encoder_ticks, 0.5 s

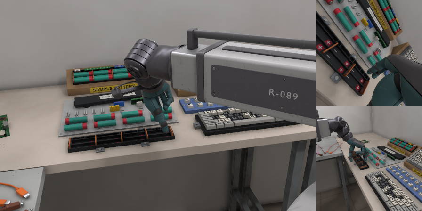R joints -24 87 46 -32 -77 40, 593 140 47, -23 -25 -94, 94 -32 -14, 73, tips 15 3 122, 23 91 123, 6 91 123, -8 31 78, -18 32 70. Torso joints 592. Base. Camera -117 513 494, 80 -41 -44, -47 -88 -4
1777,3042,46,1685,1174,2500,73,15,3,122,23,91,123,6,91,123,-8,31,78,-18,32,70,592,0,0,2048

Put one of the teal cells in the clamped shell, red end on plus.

1746,3044,106,1694,1215,2571,41,15,17,122,23,73,123,6,69,123,-8,31,78,-18,32,70,592,0,0,2048
